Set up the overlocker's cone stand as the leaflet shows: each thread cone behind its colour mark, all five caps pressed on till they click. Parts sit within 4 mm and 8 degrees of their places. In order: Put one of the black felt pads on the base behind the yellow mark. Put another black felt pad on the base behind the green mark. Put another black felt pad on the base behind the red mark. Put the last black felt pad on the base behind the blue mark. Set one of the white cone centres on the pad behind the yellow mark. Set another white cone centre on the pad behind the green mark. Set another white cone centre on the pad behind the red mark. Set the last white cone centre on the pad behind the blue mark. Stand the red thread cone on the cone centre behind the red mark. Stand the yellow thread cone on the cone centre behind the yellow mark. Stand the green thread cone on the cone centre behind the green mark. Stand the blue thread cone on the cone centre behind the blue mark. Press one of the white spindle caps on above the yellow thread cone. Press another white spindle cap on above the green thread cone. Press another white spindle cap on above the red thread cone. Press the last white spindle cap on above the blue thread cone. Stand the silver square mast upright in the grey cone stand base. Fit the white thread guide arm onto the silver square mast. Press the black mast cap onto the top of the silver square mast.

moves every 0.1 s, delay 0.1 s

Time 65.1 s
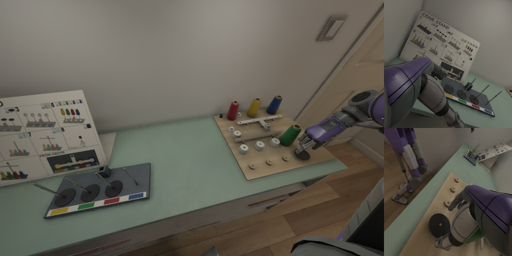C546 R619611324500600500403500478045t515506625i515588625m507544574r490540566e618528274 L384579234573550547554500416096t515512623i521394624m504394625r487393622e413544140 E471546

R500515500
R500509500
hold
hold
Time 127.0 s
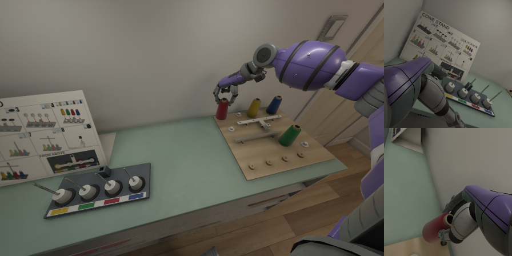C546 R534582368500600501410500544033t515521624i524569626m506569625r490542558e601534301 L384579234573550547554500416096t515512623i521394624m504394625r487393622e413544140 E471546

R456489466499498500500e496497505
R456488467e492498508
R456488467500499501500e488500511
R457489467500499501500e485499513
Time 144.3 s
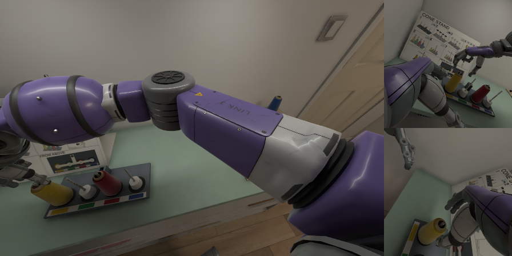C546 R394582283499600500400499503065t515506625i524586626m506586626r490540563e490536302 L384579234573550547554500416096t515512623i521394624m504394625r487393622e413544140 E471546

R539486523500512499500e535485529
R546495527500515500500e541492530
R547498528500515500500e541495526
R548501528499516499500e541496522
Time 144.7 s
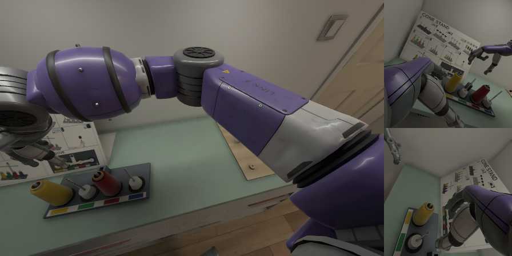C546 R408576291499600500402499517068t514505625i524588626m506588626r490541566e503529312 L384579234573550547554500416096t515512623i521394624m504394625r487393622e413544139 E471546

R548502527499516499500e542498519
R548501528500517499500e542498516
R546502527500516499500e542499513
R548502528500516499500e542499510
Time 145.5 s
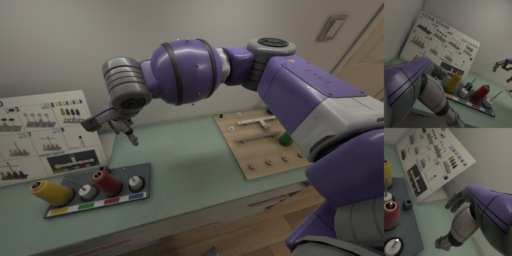C546 R451577316499600500423499564068t514505625i524588626m506588626r490541566e541528325 L384579234573550547554500416096t515512623i521394624m504394625r487393622e413544140 E471546

R548501525500517500500e542499497
R550501523500517500500
R551501522500517499500
R551502520499517499500
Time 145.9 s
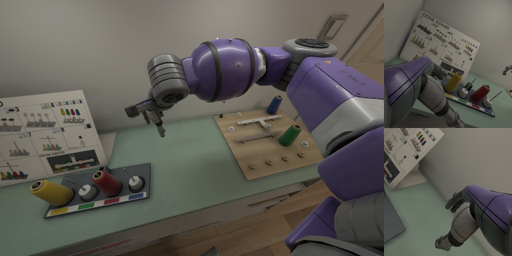C546 R470577326499600501439499579068t514505625i524588626m506588626r490541566e560528323 L384579234573550547554500416096t515512623i521394624m504394625r487393622e413544140 E471546

R550501518500516499500
R552501517500516499500e542499483
R553501516500517499500e540498481
R552502513500517500500e540500478
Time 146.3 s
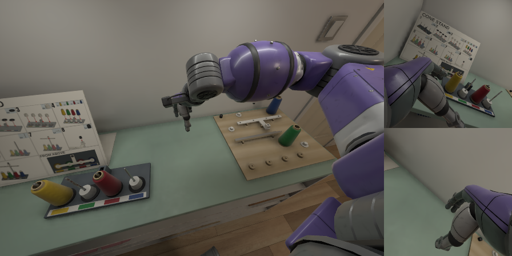C546 R492578334500600500460500592068t514505625i524588626m506588626r490541566e579529317 L384580234573550547554500416096t515512623i521394624m504394625r487393622e413544140 E471546

R553502511500517500500
R553500510500517499500
R554502508499517499500
R553501506500516500500
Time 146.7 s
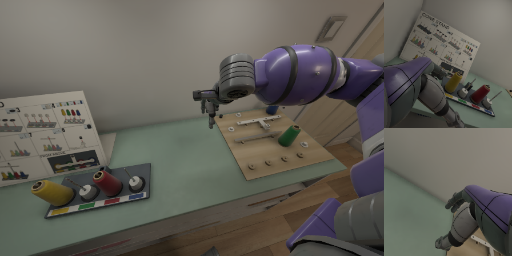C546 R518579339500600500488500599068t514505625i524588626m506588626r490541566e595530307 L384580234573550547554500416096t515512623i521394624m504394625r487393622e413544140 E471546

R554501505500516499500
R555501503500517499500
R554501501500517499500
R554501501500516500500e523503463
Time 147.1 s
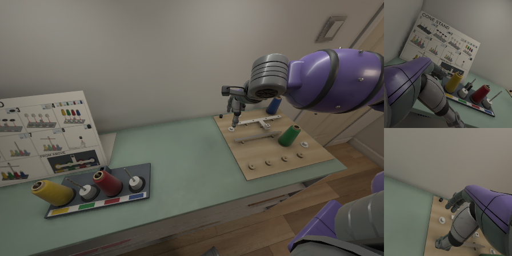C546 R542579341500600500513500599068t514505625i524588626m506588626r490541566e609530292 L384580234573550547554500416096t515512623i521394624m504394625r487393622e413544140 E471546

R553501501500516500500e521505464
R554500500500516500500e517504463
R554500500500516499500e514501465
R554502501500516499500e511502468
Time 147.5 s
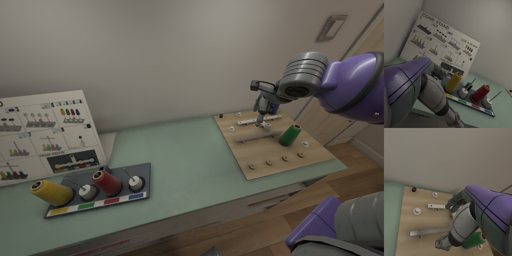C546 R566579341499600500536500593068t514505625i524588626m506588626r490541566e618531275 L384579234573550547554500416096t515512623i521394624m504394625r487393622e413544139 E471546

R553502501500516499500
R555502501500516500500
R555504500500516500500
R552506500500516499500e503503482
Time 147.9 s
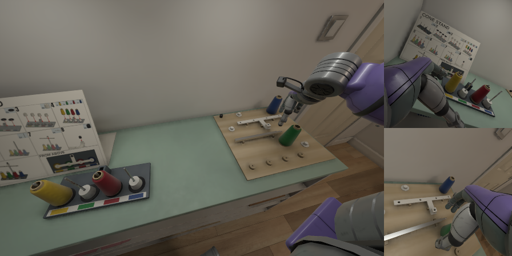C546 R589580341499600500557501582068t514505625i524588626m506588626r490541566e622531262 L384579234573550547554500416096t515512623i521394624m504394625r487393622e413544139 E471546

R549509500500515499500
R538513501500511500500
R524514500500507500500
R510509500500504499500
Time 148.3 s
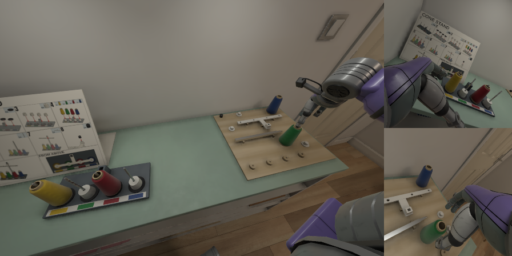C546 R608584341499600500572501569068t514505625i524588626m506588626r490541566e623531255 L384578234573550547554500416096t515512623i521394624m504394625r487393622e413544139 E471546

hold
hold
R500500500
R500501500t501502500m500497500
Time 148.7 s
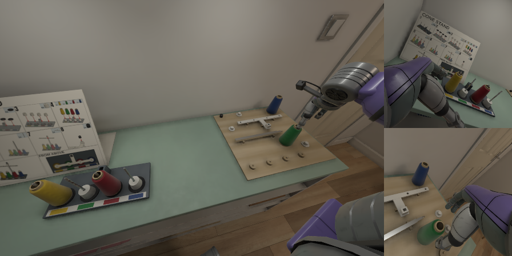C546 R609585341500600500574500568068t514505625i524588626m506588626r490541566e623531255 L384579234573550547554500416096t515512623i521394624m504394625r487393622e413544139 E471546

R499507500t501504500i500498500m500495500
R497514501t500504500m500495500
R498519500t500504500i500497500m500495500
R499521500t500504500i500497500m500495500
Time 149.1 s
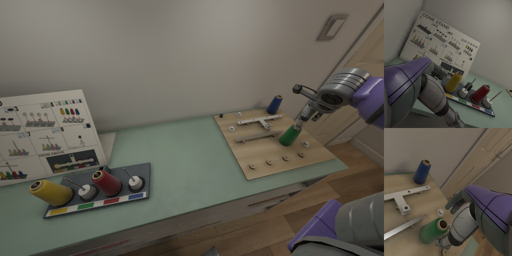C546 R609589341500600500574500568061t515509625i524586626m506583626r490541566e623531256 L384579234573550547554500416096t515512623i521394624m504394625r487393622e413544139 E471546

R500519500t500504500i500497500m500495500
R500513500t500504500i500497500m500495500
Rt500504500i500496500m500495500e500505500
R500502500t500504500i500496500m500495500
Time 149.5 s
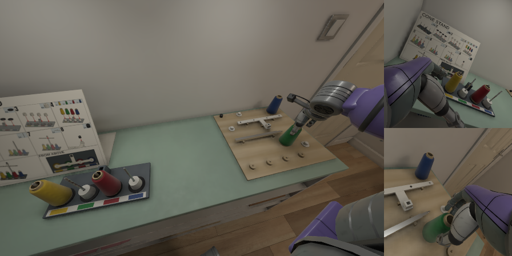C546 R609596341500600499573500568051t515513625i524583626m506577626r490541566e623531257 L384579234573550547554500416096t515512623i521394624m504394625r487393622e413544139 E471546

R500500500t500504500i500495500m500495500
Rt500504500i500494500m500494500
Rt500504500i500494500m500494500
Rt500504500i500493500m500494500
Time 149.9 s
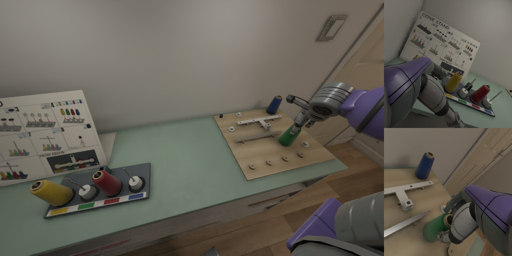C546 R609597341500600500574500568040t515518625i524576626m506570626r490541566e623532257 L384579234573550547554500416096t515512623i521394624m504394625r487393622e413544139 E471546

Rt499500500i500493500m500500499
Ri500493499
Ri500493499
Rt500503500i500498500
